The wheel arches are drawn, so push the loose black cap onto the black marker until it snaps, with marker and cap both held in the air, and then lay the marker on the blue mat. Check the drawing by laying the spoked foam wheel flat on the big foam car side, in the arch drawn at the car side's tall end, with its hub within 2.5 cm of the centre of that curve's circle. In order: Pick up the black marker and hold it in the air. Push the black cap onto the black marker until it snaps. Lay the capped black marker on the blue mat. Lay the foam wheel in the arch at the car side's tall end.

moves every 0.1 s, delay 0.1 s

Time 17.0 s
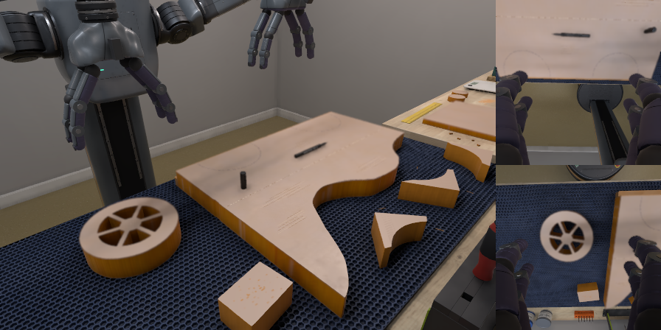C529 R440554389500600500576500565151t522413676i522587676m478587676r478413676e333504389 L521540468500600500424500435151t522588676i522412676m478412676r478588676e513492572

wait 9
R501500500t500501500i500499500m500499500r500501500 L500501500500501500500t500499500i500501500m500501500r500499500
R506502502t500509500i500491500m500491500r500509500 L502505498500505500500t500491500i500509500m500509500r500491500
R513505504t500512500i500488500m500488500r500512500 L504511496500510500500t500488500i500512500m500512500r500488500
R522509506t500511500i500489500m500489500r500511500 L508518493500516500500t500489500i500511500m500511500r500489500
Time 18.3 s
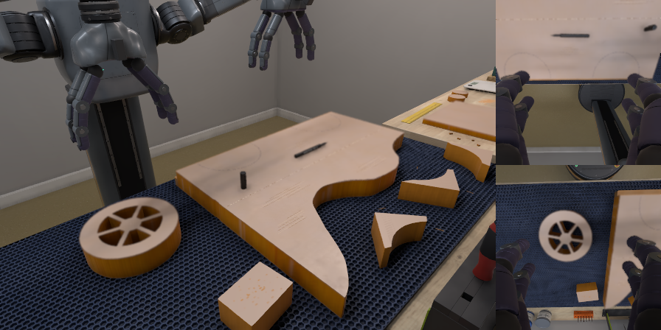C529 R442555389500600500576500565144t522418676i522582677m478582677r478418677e334504389 L522541468500600500420500440145t522582676i522418676m478418676r478582676e514493572

R529511507t500508499i500490499m500490499r500510499 L510523492500521500500t500492500i500511500m500511500r500489500
R531511507t500505500i500489500m500489500r500511500 L510525491500523500500t500495500i500511500m500511500r500489500
R531512508t500505500i500489500m500489500r500511500e529499501 L510524491499523500500t500495500i500511500m500511500r500489500
R531511509t500506500i500488500m500488500r500512500e529498502 L510524491499523500500t500494500i500511500m500511500r500489500e503503493
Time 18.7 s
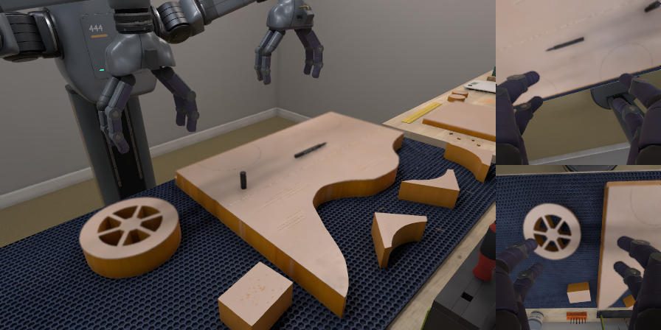C529 R454560392499600500576500565120t522429676i522568676m478568676r478432676e345505388 L526551464500600500405500467120t522571676i522432676m478432676r478568676e515495569

R530510509t500508500i500489500m500489500r500511500 L510524491500523500500t500493500i500511500m500511500r500489500
R530511508t500508500i500489500m500489500r500511500 L510525491500523500500t500492500i500511500m500511500r500489500
R530513507t500508500i500488500m500488500r500512500 L510525491499523500500t500492500i500511500m500511500r500489500
R531512508t500509500i500488500m500488500r500512500 L510525491499523499500t500491500i500512499m500512499r500488499
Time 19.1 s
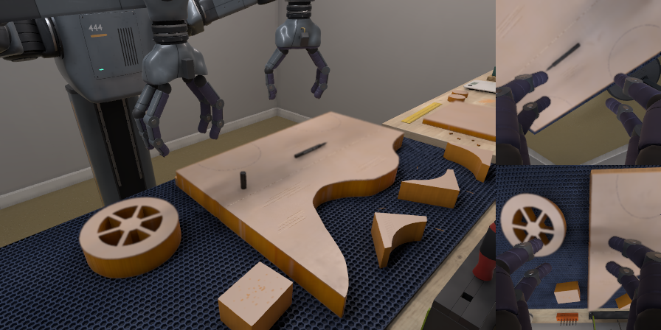C529 R468565396499600500576500565097t522438676i522554676m478554676r478446676e358505389 L530562460499600501400499502098t522563676i522445676m478445676r478555676e517497565

R531511509t500509500i500488500m500488500r500512500 L510524492499523499500t500491500i500512493m500512493r500488493
R530511509t500509500i500488500m500488500r500512500e529500509 L509524492500523500500t500491500i500512487m500512487r500488487
R530511508t500509500i500488500m500488500r500512500 L509524491500523500500t500491500i500513482m500513482r500487482e502503489
R530512507t500512500i500488500m500488500r500512500 L509525491500523500500t500489493i500511486m500511486r500489486
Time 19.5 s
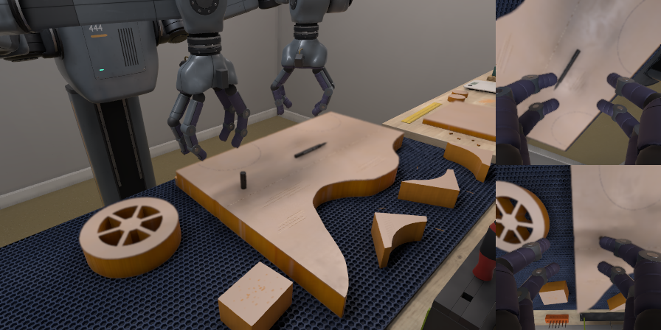C529 R482570399499600500576500565072t522449676i522540676m478540676r478460676e372507392 L534573456500600501407499537071t522551676i522461667m478461667r478539667e518500561

R529515507t500512500i500488500m500488500r500512500 L508525492499523500500t500488487i500510492m500510492r500490492
R527518507t500512500i500494500m500494500r500506500 L507526493499523500500t500488483i500508498m500508498r500492498
R523521507t500512500i500494500m500494500r500506500 L507526495499522499500t500488486
R517522505t500512500i500497500m500497500 L505526496499518499500t500490492i500503500m500503500r500497500
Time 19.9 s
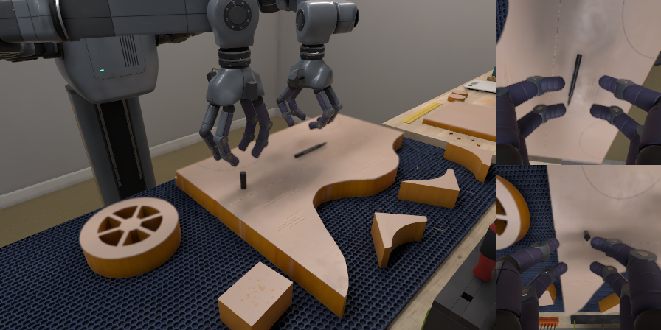C529 R494577402499600500576500565046t522464676i522528676m478528676r478472676e385510397 L538584452499600500425499567043t522536661i522473656m478473656r478527656e520503556

R510521503t500503499i500493498m500493498r500507498 L503524497500512500500t500493497
R504517501t500509497i500483495m500483495r500517495 L501520498500506500500t500495499
R500513500t500503499i500497499m500497499r500503499 L500516499t500506504i500503499m500503499r500497499e501502496
R499506500t500510498i500491497m500491497r500509497 L500509500t500498500i500501500m500501500r500499500
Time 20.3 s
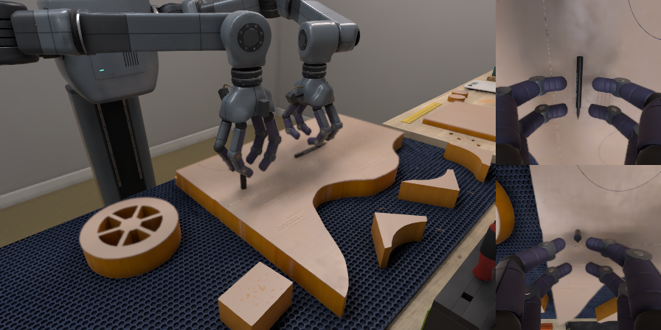C529 R498585403500600500576500565024t522474674i522517673m478517673r478483673e390514399 L539594451500600500437500578032t522527656i522475656m478475656r478525656e521507553

R500501500t500499502i500510503m500510503r500490503 Lt500497499
Li500499500m500499500r500501500
hold
R500501500t500502501i500500501m500500501r500500501 L499500500t500496500i500503500m500503500r500497500
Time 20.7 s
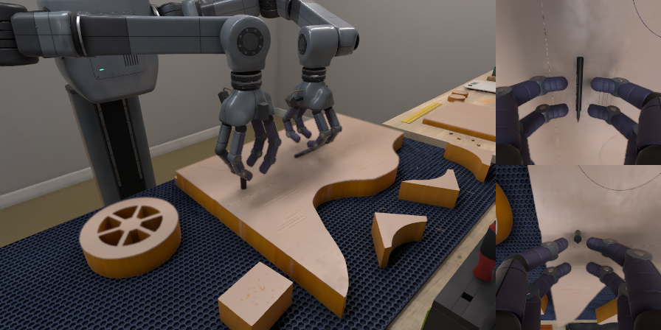C529 R498586403500600500576500565029t522475676i522524676m478524676r478476676e390515399 L539596451500600500437500577030t522525656i522476656m478476656r478524656e521506553

R499505500t500505499i500492498m500492498r500508498 L499505500t500498499i500503499m500503499r500497499
R499510500t500503500i500497500m500497500r500503500 L499510500t500494497i500510496m500510496r500490496e501507501
R500514500e500503500 L500514501t500499499i500502499m500502499r500498499e502512500
R500516501 L500515501t500495498i500508497m500508497r500492497e502512499
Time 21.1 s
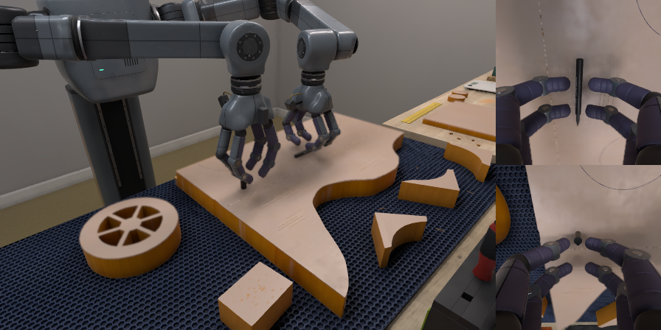C529 R498589403500600500576500565022t522479676i522520675m478520675r478480675e390516398 L539599451500600500437500577019t522520654i522482654m478482654r478518654e521508553

R500513501 L499514500t500501502i500497502m500497502r500503502e501506499
R499511500 L499510500r500503502
R499506500 L499506500t500502502
R499504500 L499505500
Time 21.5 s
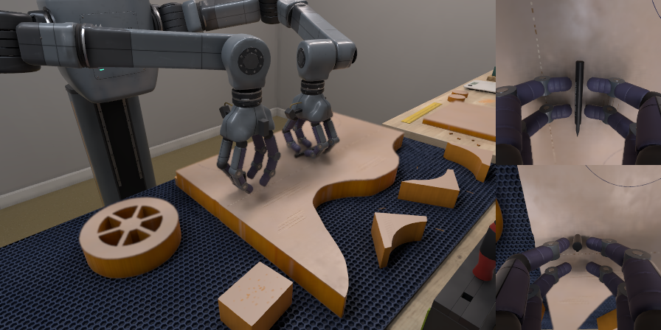C529 R498595403500600500576500565024t522478676i522522676m478522676r478479676e390517399 L539604451500600500437500577020t522520656i522481655m478481655r478519655e521511552

R500502500 L500503500
Lm500499501
Lr500501501
hold
Rt500505500i500496500m500496500r500504500 Lt500495501i500504501m500503501r500497501
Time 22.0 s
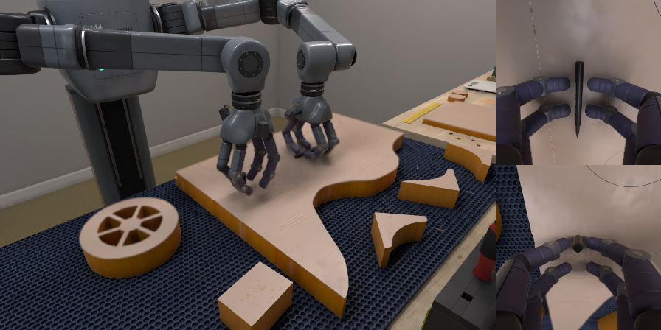C529 R498596403500600500576500565024t522478676i522522676m478522676r478479676e390518398 L539605451500600500437500577021t522520656i522480655m478480655r478520655e521511552

R500500501i500495500m500495500r500505500 Lt500495500m500505500r500495500
Rt500505500i500495500m500495500r500505500 Lt500495500i500505500
Rt500505500i500495500m500495500r500505500 Lt500496500i500505500m500505500r500495500
Rt500505500i500495500m500495500r500505500 Li500505500m500505500r500495500
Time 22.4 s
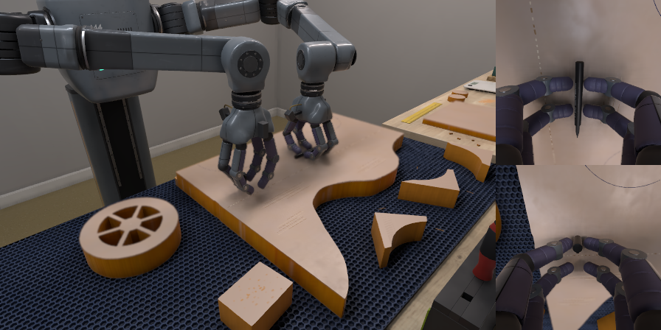C529 R498596403500600500576500565014t522483676i522517676m478517676r478483676e390518398 L539605451500600500437500577012t522515656i522484656m478484656r478516656e521511552

Rt500505500i500495500m500495500r500505500 Lt500497500i500505500m500505500r500495500
Rt500500499i500500499m500495500r500505500 Lt500501500i500501500m500505500r500495500
Ri500500499m500495500r500505500 Lt500500499i500502499m500502499r500498499
Rm500495500r500505500 Li500502498
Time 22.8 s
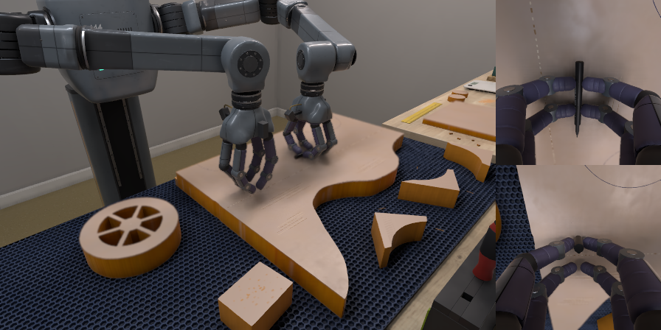C529 R498596403500600500576500565011t522486677i522516677m478512676r478488676e390518398 L539605451500600500437500577007t522513656i522487656m478487656r478513656e521511552

Rt500502499i500498499m500499499r500501499
Rt500504499i500495498m500497498r500503498
hold
Li500501500
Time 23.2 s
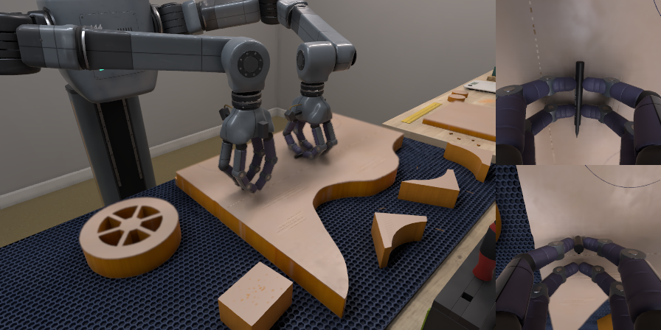C529 R498596403500600500576500565010t522486676i522516676m478509675r478491675e390518398 L539605451500600500437500577007t522514656i522488655m478487656r478513656e521511552

hold
hold
Rt500504499i500493498m500496498r500504498 Lt500498499i500504498m500504498r500496498
Ri500492498m500494498r500506498 Lt500496498i500506497m500507496r500493496
Rt500505498i500491497
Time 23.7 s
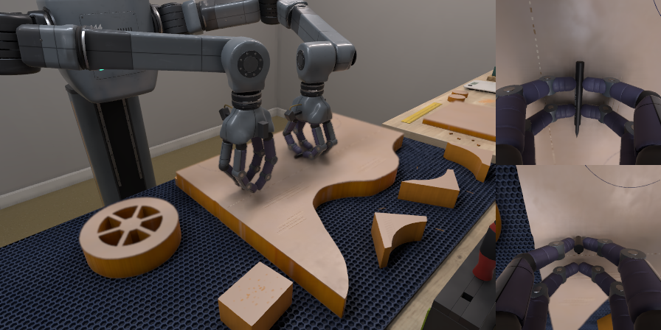C529 R498596403500600500576500565010t522486676i522515676m478508675r478492675e390518398 L539605451500600500437500577007t522514655i522488656m478487656r478513656e521511552

Rt500506498m500494498r500506498
hold
hold
Rt500503499i500496499m500497499r500503499
Rt500499500i500499500m500500501r500500501
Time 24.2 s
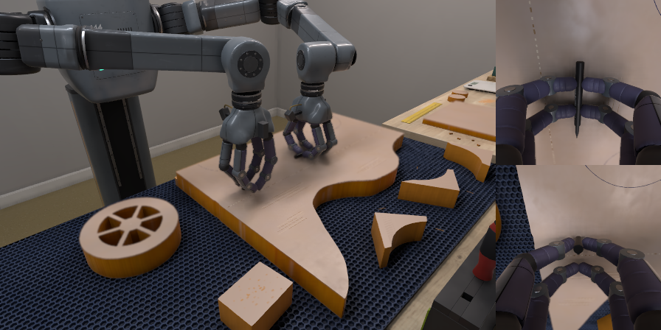C529 R498596403500600500576500565009t522486676i522514676m478508675r478492675e390518398 L539605451500600500437500577005t522513655i522488655m478488655r478512655e521511552

Rt500498500i500501500m500502500r500498500
Rt500497500i500503500m500503500r500497500
Rt500497499i500504499m500504499r500496499
Rt500495500i500506500m500509500r500491500
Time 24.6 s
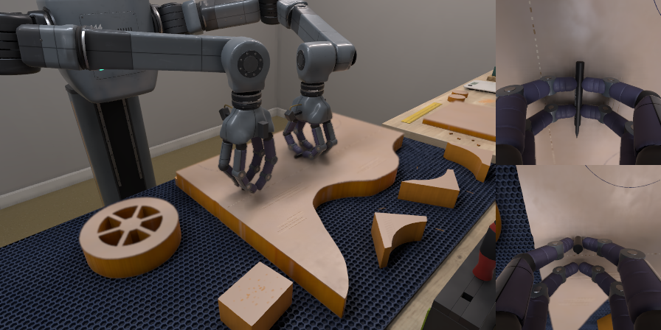C529 R498596403500600500576500565013t522484676i522516676m478510675r478491675e390518398 L539605451500600500437500577005t522513655i522488655m478488655r478512655e521511552

Rt500497500i500503500
Rt500499500i500501500
Rm500503500r500497500
R501500499
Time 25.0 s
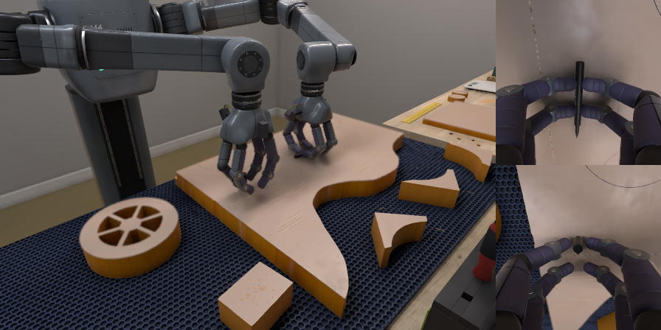C529 R498596403500600500576500565021t522480676i522520676m478518675r478482675e390518398 L539605451500600500437500577005t522513655i522488655m478488655r478512655e521511552

R502500498m500501500r500499500
hold
hold
hold
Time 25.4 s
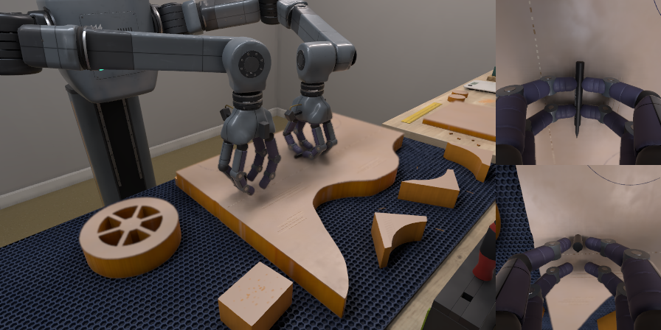C529 R498596403500600500576500565020t522480676i522520676m478519675r478481675e390518399 L539605451500600500437500577005t522513655i522488655m478488655r478512655e521511552

Rt500505500i500496500m500496500r500504500
hold
Rt500505500i500496500
Rt500505500i500496500m500496500r500504500
Rt500505500i500496500m500496500r500504500
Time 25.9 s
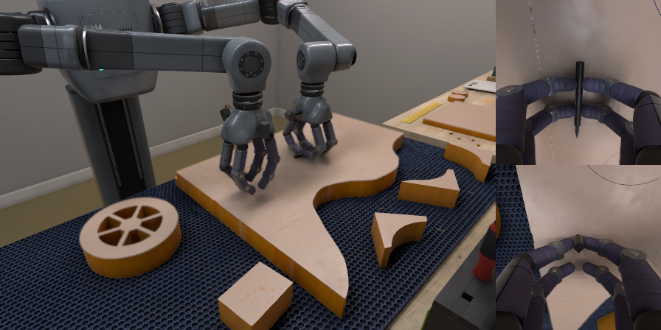C529 R498596403500600500576500565012t522485676i522517676m478515675r478485675e390518399 L539605451500600500437500577005t522513655i522488655m478488655r478512655e521511552

Rt500499500i500501500
Rm500496501r500504501
Rm500496500r500504500
Rm500496500r500504500
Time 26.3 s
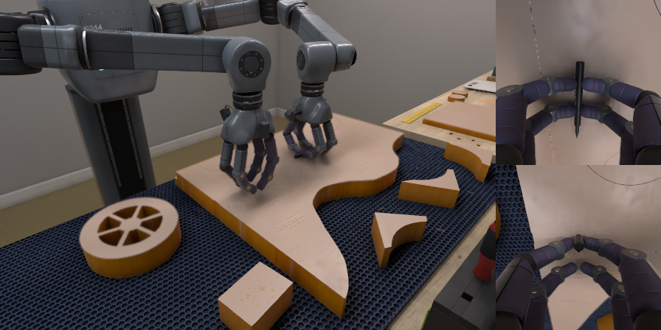C529 R498596403500600500576500565013t522485676i522517676m478511676r478489676e390518399 L539605451500600500437500577005t522513655i522488655m478488655r478512655e521511552

Rt500502499i500498499m500498499r500501499
Rt500504499i500495499m500497499r500503499
Rt500503500i500497500m500497500r500503500
Rt500501500i500499500m500498500r500502500
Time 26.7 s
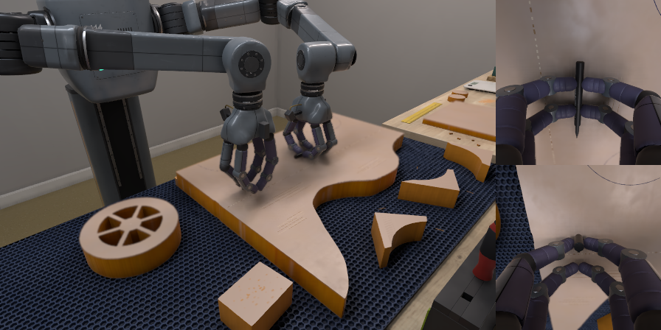C529 R498596403500600500576500565011t522486676i522516676m478509676r478491676e390518399 L539605451500600500437500577005t522513655i522488655m478488655r478512655e521511552

Rt500501499i500497499m500497499r500503499
Rt500503499i500495498m500495498r500505498
hold
hold
Rt500506497i500492497m500491496r500508496
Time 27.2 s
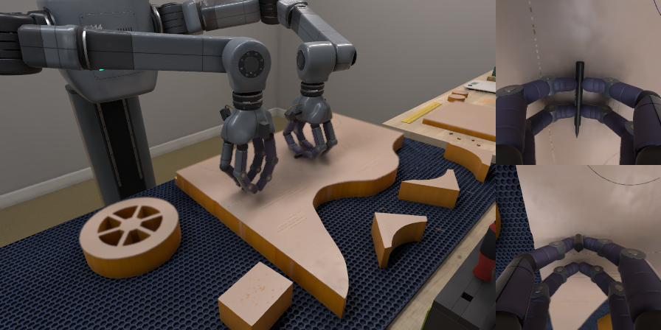C529 R498596403500600500576500565010t522486676i522516676m478508676r478492676e390518399 L539605451500600500437500577005t522513655i522488655m478488655r478512655e521511552

Rt500509496i500488495m500487494r500512494
Ri500487495
Rr500512495
hold
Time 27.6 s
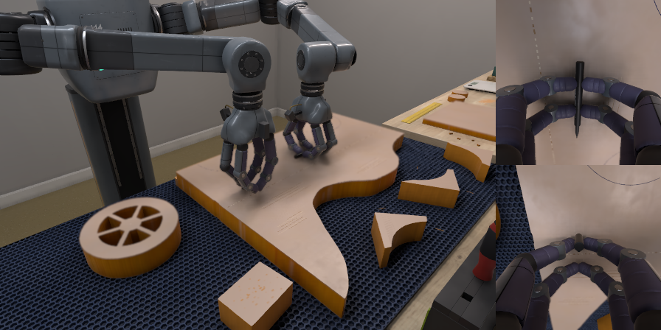C529 R498596403500600500576500565008t522488675i522515675m478507675r478493675e390518399 L539605451500600500437500577005t522513655i522488655m478488655r478512655e521511552

hold
Rt500504498i500494498m500494497r500506497
Rt500501500i500499500m500499500r500500499
Rt500498500i500501500m500501500r500498500
Rt500497500i500503500m500503500r500497500
Rt500496500i500504500m500504500r500497500
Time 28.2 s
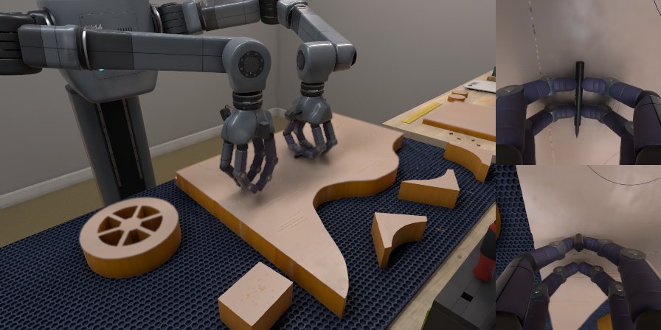C529 R498596403500600500576500565010t522486676i522516676m478508676r478491675e390518399 L539605451500600500437500577005t522513655i522488655m478488655r478512655e521511552

Rt500495500i500506500m500510500r500491500
Rt500497500i500504500m500509500
Rt500498500i500501500m500507500
Ri500498500m500504500r500497500
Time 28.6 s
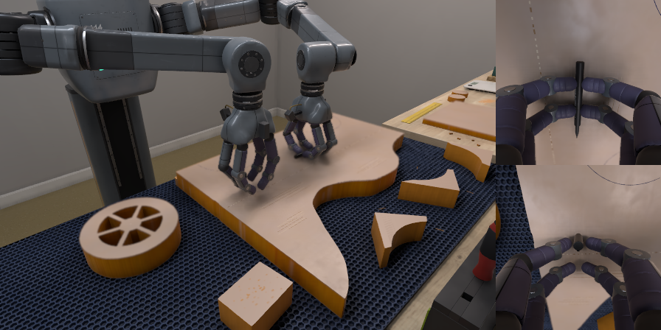C529 R498596403500600500576500565020t522482676i522521676m478514676r478486675e390518399 L539605451500600500437500577005t522513655i522488655m478488655r478512655e521511552

Rr500498500
R499500501
R498500502
hold
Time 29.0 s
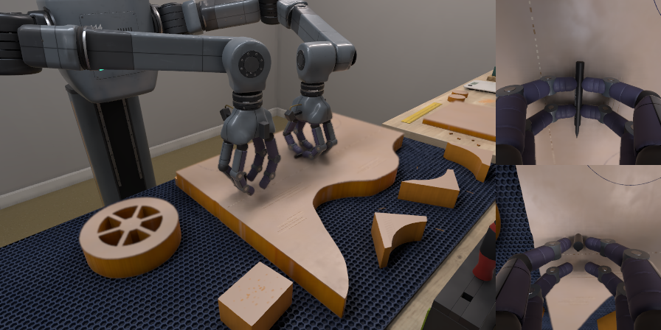C529 R498596403500600500576500565020t522481676i522520676m478519676r478481676e390518399 L539605451500600500437500577005t522513655i522488655m478488655r478512655e521511552

hold
hold
Rt500505500i500496500m500496500r500504500
hold
Rt500505500i500496500m500496500r500504500
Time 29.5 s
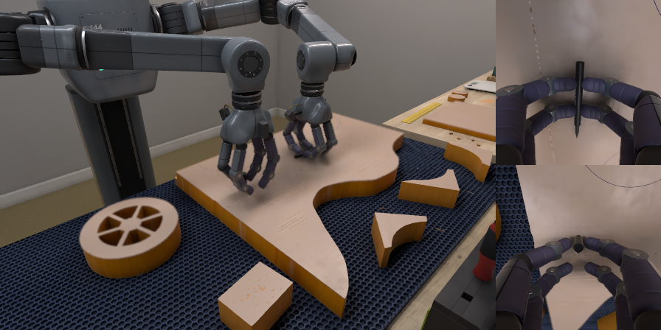C529 R498596403500600500576500565016t522483676i522518676m478518676r478482676e390518398 L539605451500600500437500577005t522513655i522488655m478488655r478512655e521511552

Rt500505500i500496500m500495500r500504500
Rt500499500i500501500r500504500
Rt500499500m500495500r500504500
Rm500495500r500504500
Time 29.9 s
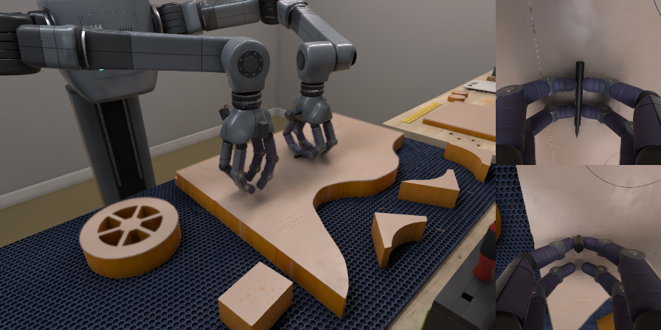C529 R498596403500600500576500565012t522485676i522517676m478513676r478487676e390518398 L539605451500600500437500577005t522513655i522488655m478488655r478512655e521511552

Rm500495500r500504500
Rm500495500r500504500
Rm500496500r500505500
Rt500503499i500497499m500498499r500502499
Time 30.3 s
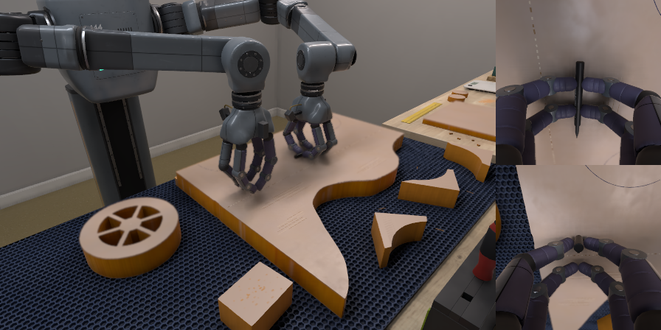C529 R498596403500600500576500565013t522485676i522517676m478508676r478490676e390518398 L539605451500600500437500577005t522513655i522488655m478488655r478512655e521511552

Rt500504499i500495499m500496498r500503498
Rt500505500i500495500m500498500r500503500
Rt500501499i500498499m500496499r500504499
Rt500502499i500497499
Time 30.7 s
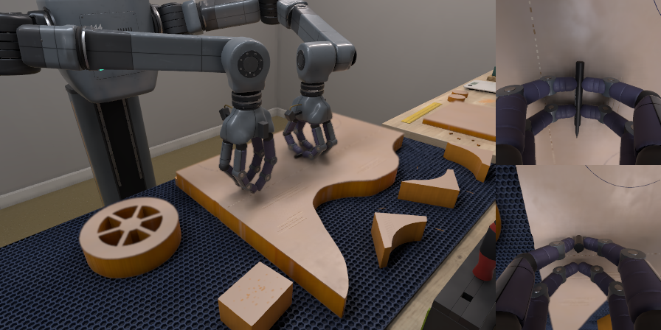C529 R498596403500600500576500565010t522487676i522516676m478508676r478491676e390518398 L539605451500600500437500577005t522513655i522488655m478488655r478512655e521511552

Ri500497498m500495498r500504498
Rt500503499i500496499m500494498r500506498
Rt500506498i500492497m500490496r500510496
Rt500509497i500488496m500486494r500514494
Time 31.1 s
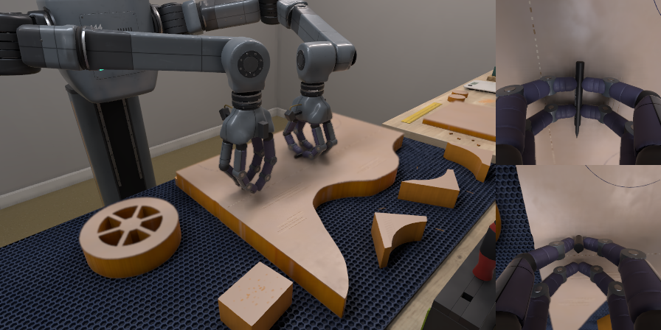C529 R498596403500600500576500565010t522487676i522516676m478507676r478492676e390518398 L539605451500600500437500577005t522513655i522488655m478488655r478512655e521511552

hold
Ri500487495
hold
hold
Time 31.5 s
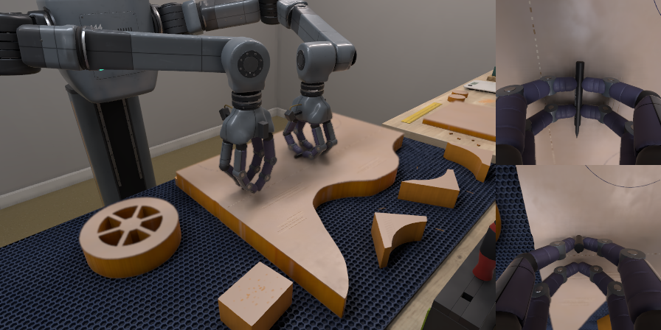C529 R498596403500600500576500565008t522488676i522515676m478507676r478492676e390518398 L539605451500600500437500577005t522513655i522488655m478488655r478512655e521511552

R500496500t500512494i500482492m500481490r500519490 L500496500t500495497i500509495m500510494r500490494
R499492500t500514494i500479491m500478489r500522489 L500491500500497500500t500494497i500510494m500511493r500488493
R499489500503501497500 L499488500500490500500i500510494
R498488500505502493500t500514494i500479491m500478489 L499489500500482500500m500511494
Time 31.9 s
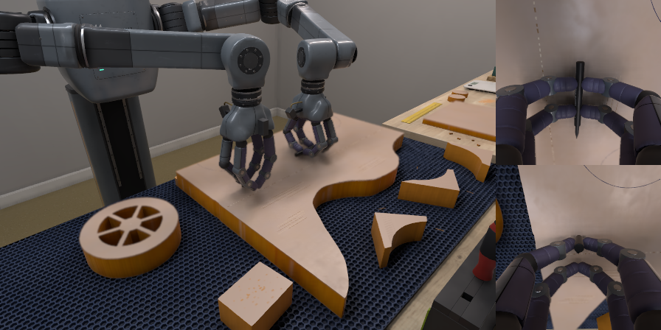C529 R498594403501600500576499565007t522488676i522515675m478506676r478493676e390518398 L539603452500600500434500575004t522513655i522489655m478488654r478512655e521511553

R497487499508504490500 L499488499500475500500
R497487499511505487500 L498486498500471500500
R497487499512505486500e466506485 L498485498500470500500
R496487500511504485500e464506487 L498486497500470500500e499492497
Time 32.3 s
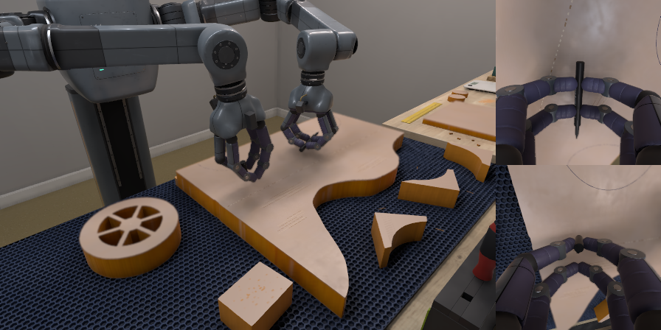C529 R498589404515598511578482559007t522488676i522515675m478506676r478493676e379519393 L539598451500600500413500549004t522513655i522489655m478488654r478512655e521510553

R496487502511504485500 L498487497501470500500e499489495
R496488503511505485500 L497486496500470500500e499489496
R495491504511505485500 L496489497500470500500
R495489504510505484500 L497487495500470500500
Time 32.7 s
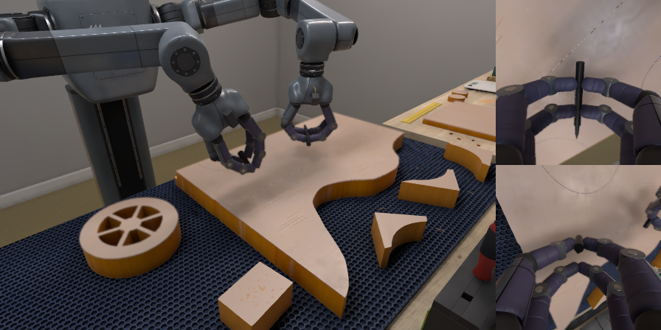C529 R497583405540588525574453547007t522488676i522515675m478506676r478493676e364523388 L537592450500600500400500500004t522513655i522489655m478488654r478512655e521506552

R494491506510505484500 L496488495500469500500
R494492507510504484500 L495488494500469500500
R493494508509504484500 L494489493500470500500
R493495509509505484500 L494490493500470500500e498491493
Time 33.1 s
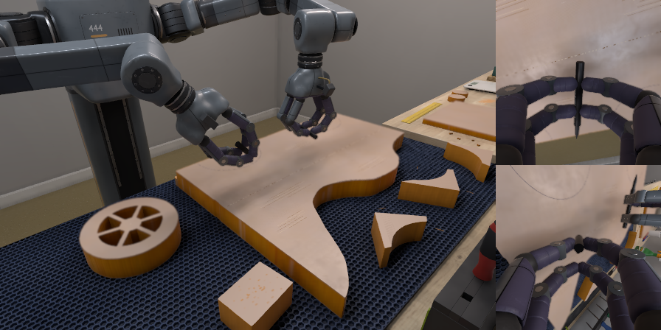C529 R495578408562572533563430534007t522488676i522515675m478506676r478493676e348529386 L536586447500600500411500455004t522513655i522489655m478488654r478512655e520504551

R492497511509505484500e467513503 L494490493500470500500
R492497511509505483500e469511504 L494490492500470500500
R493499512508504483500 L493492491500469500500
R494500512507504483500 L493493491500469500500
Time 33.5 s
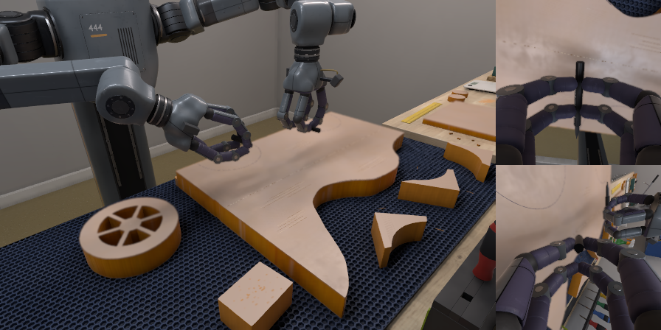C529 R493576413579550535545413520007t522488676i522515675m478506676r478493676e333535387 L533582444500600500440500420004t522513655i522489655m478488654r478512655e519500548

R497499512507505483500 L493492491500470500500
R499500513507505483500 L493493491500470500500
R502500514507505483500 L493493491500470500500
R505501512507504483500e500512504 L493493491500470500500
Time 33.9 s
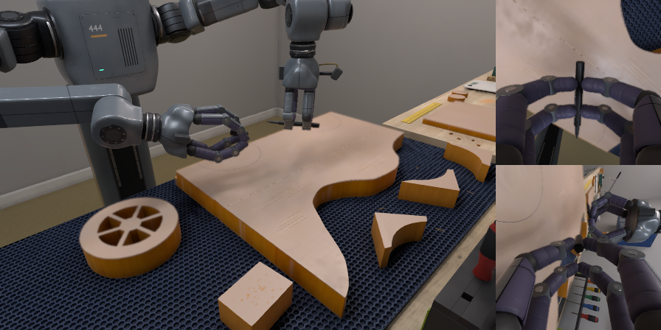C529 R492574418591525532523403509007t522488676i522515675m478506676r478493676e325541390 L530579440500600500482500402004t522513655i522489655m478488654r478512655e519499545

R507502509505504484500e506512502 L493494492500473500500
R509502506504504487500 L495495493500478500500
R509501505503502492500 L496496495500483500500
R508500504501501496500 L497497497500488500500
